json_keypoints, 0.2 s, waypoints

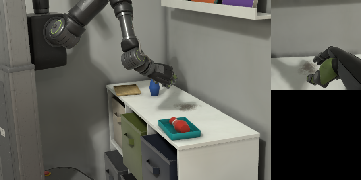R 357 -387 137, 45 54 -71, 78 -62 2, 41, tips 16 21 114, 25 76 114, 7 80 114, -12 47 64, -26 44 58. Camera -742 -1693 546, 57 78 -25, 80 -60 -4
{"arm": {"points": [303.1, -452.7, 222.3, 333.5, -368.7, 136.7, 380.9, -406.3, 138.0], "thumb": [16.5, 21.0, 113.6], "index": [25.4, 75.9, 113.9], "middle": [7.0, 79.6, 114.2], "ring": [-12.0, 46.5, 63.5], "little": [-26.0, 43.6, 57.7]}}

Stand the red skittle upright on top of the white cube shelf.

{"arm": {"points": [288.6, -487.0, 224.7, 308.5, -414.2, 126.5, 357.1, -450.4, 128.3], "thumb": [16.5, 20.7, 113.6], "index": [25.8, 79.5, 113.6], "middle": [7.3, 79.3, 114.3], "ring": [-12.0, 46.6, 63.6], "little": [-26.0, 43.7, 57.8]}}
